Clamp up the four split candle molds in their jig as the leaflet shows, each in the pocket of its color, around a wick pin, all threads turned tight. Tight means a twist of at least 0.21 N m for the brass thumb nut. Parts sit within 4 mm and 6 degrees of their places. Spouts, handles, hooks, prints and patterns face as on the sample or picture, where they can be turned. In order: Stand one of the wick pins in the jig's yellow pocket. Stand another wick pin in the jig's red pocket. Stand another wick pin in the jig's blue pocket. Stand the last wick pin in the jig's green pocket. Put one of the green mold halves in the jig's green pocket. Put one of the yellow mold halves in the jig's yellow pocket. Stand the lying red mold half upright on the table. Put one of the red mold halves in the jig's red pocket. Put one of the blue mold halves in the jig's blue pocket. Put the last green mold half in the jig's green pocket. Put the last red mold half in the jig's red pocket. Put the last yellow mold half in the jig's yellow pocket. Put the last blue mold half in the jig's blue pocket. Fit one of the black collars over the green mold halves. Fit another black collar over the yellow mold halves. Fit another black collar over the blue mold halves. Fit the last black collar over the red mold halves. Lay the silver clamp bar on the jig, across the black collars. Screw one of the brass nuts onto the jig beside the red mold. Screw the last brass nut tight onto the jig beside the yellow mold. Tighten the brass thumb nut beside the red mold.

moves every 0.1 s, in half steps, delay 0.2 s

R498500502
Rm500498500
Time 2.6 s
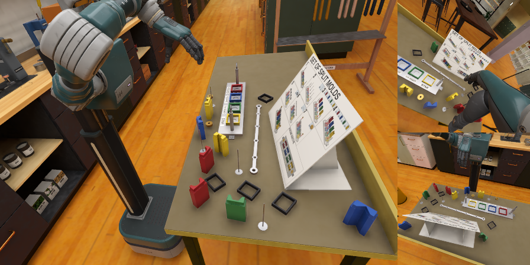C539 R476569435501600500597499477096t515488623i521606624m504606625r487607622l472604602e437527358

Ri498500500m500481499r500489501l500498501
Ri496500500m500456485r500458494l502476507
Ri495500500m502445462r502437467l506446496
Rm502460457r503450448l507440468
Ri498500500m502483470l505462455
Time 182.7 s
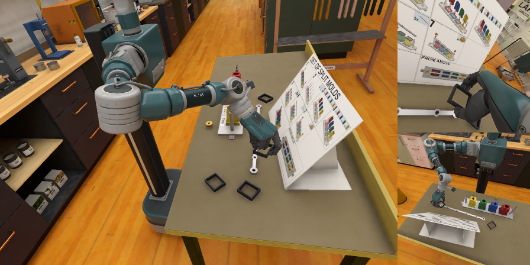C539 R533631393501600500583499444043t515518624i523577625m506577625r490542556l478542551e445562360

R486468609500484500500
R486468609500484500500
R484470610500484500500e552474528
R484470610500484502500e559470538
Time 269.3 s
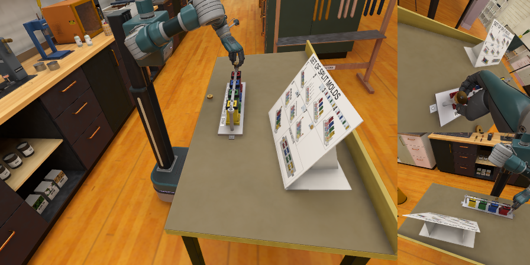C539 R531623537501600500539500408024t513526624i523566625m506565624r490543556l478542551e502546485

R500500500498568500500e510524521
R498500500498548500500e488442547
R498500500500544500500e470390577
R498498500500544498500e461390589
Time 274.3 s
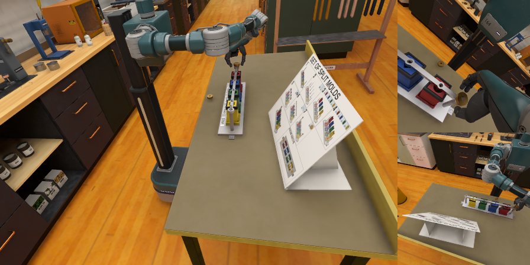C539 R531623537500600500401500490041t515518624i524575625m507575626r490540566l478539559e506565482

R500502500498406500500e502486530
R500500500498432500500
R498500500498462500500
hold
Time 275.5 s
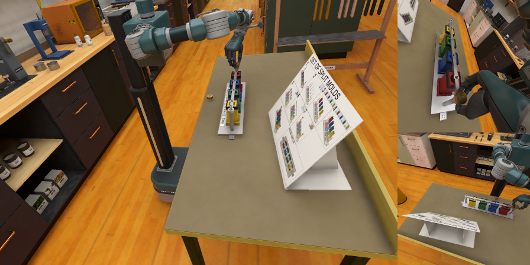C539 R531622537501600499425500433027t514524625i524566626m507566626r490540566l478539559e507561489

R500502502500592500500t503518495i499493498m499492496r500500497
R498500500500612500500t502518495i499492498m500491497r500500497l501500497
R498500500500622500500i499491498r500500497e482520425
R498500500500624500500r500500497l500500498
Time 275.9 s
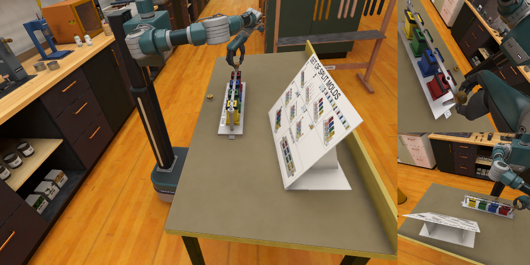C539 R531623537501600499401501483024t515526624i524566625m506565625r490540563l479539557e506566482

R496500500500624500500r500500497l500500498e464500402
R496500500500624498500t503517496r500500497l500500498
R498500500500624498500e448486400
R498500500500624498500t505518496r500501497l500501498
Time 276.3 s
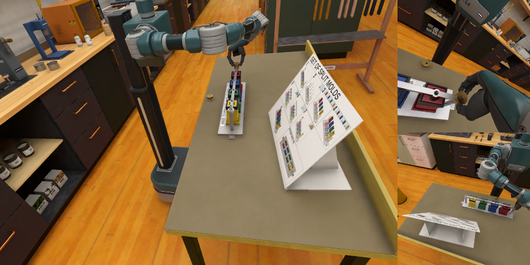C539 R531623537501600499423501564024t513526624i524565625m506566626r490540560l479539554e499567464

R498500500500620500500e442460420
R498500500502616498500
R498500502502600498500t505517495i498492497m500490496r499501499l500501498e457428465
R496500502500582498500
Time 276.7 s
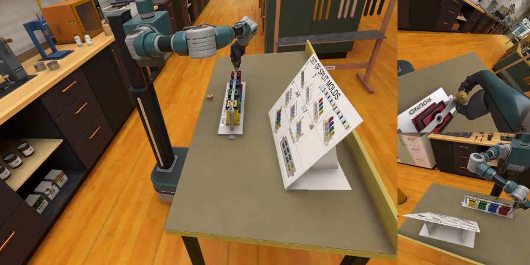C539 R532623537500600499495501600024t514527624i525566626m506566626r490541557l479540552e489560448

R496500502500570500500
R496500502500564498500t503517495r500502499l500501500
R496500500498560498500e488418533
R496500500498556500500e496458522
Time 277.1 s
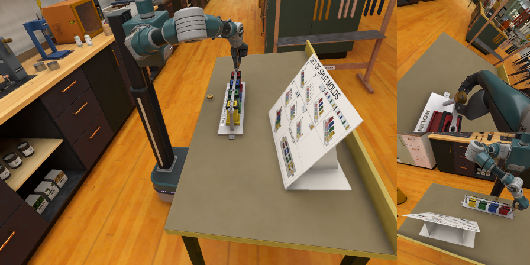C539 R532623537500600500546500589024t515527624i524566625m507566625r490542556l478541551e484543448

R496502500498556500500e502508498
R498502498498556500500e509542485
R498502498498566500500e521574484
R498502498498588500500e534572503
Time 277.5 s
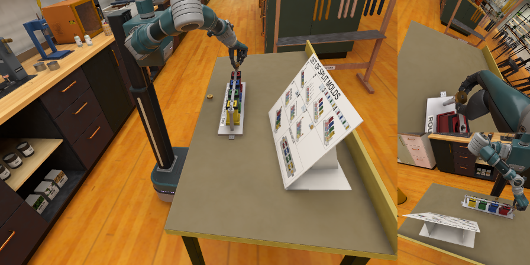C539 R531623536500600499579500561024t516527624i524567625m507566625r490543556l478542551e484541450

R500502498498608498500
R500502498498620498500
R500500498498626498500e560500598
R502500498498628500500t500517495i498490497m499492497
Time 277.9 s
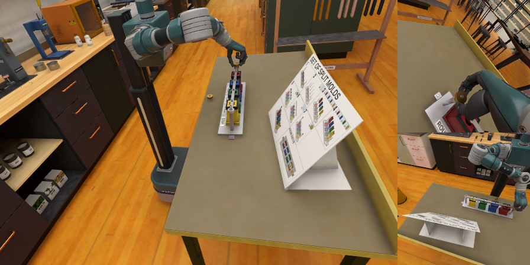C539 R531623536500600500600500504024t517526624i524567625m507565625r490543556l478542551e492550456

R502500500498626500500e547496611
R500500500498626500500
R498500500496624500500i499493498m500494498e527496596
R496500500498624502500e519490587
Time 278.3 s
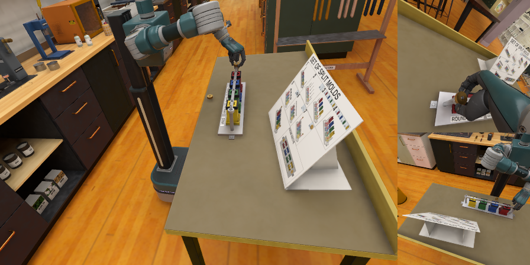C539 R532623537501600501568500426024t515525624i524564624m506564625r490543556l478542551e501550476

R498498502498616500500e517514563
R498500500498592500500e511516539
R496502502498568502500t505519495m500492497e492456553
R494500502500556502500e469388587
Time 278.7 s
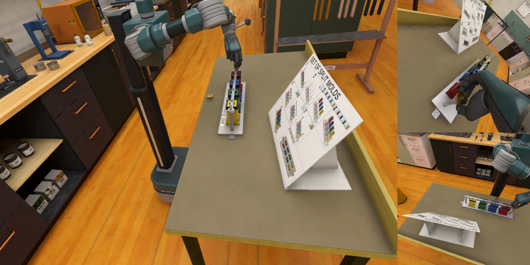C539 R531623537502600500498500400024t513525624i524564624m506565625r490543556l478542551e505552489

R496498502500554500500e456382604
R498498502500558500500e458416604
R498498502500560500500e463450595
R500498502502544500500e475474566
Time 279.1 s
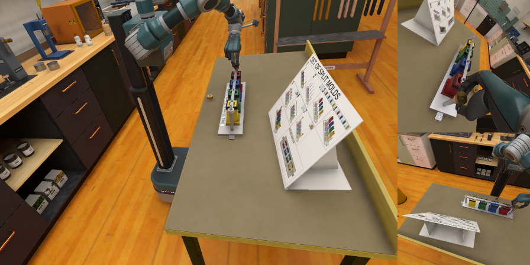C539 R531623537502600499460499408024t515526624i524565625m506565625r490543556l478542551e498532507

R500498502502520500500
hold
R498498500500500500500
hold
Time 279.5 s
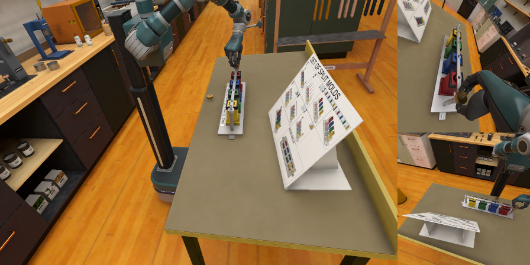C539 R531623537502600499443500418024t514527624i524566625m506566625r490543556l478542551e494528516

Rt503511498i499494499m500494498
R498494500t501503500i500499500m500499500
R498490500t500499500i500501500m500501500
R498484500t500499500i500501500m500501500
R498478500t500498499i500502499m500502499
R498476500t500498500i500502500
